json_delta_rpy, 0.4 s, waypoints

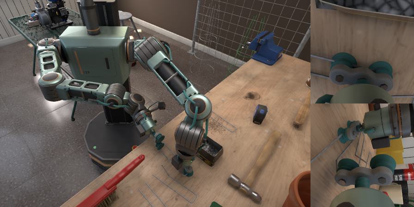R 594 336 52, 80 55 -26, 22 13 97, 40. L 651 415 -10, 1 0 -100, 78 62 1, 40. Camera 977 326 614, -72 -2 -69, -2 100 0

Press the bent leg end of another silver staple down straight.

{"right": {"position": {"x": 0.0, "y": -4.0, "z": -22.7}, "rotation": {"roll": 0.5, "pitch": -2.2, "yaw": -9.5}}, "left": {"position": {"x": 1.1, "y": 0.0, "z": -14.1}, "rotation": {"roll": 0.0, "pitch": 0.5, "yaw": -0.5}}}
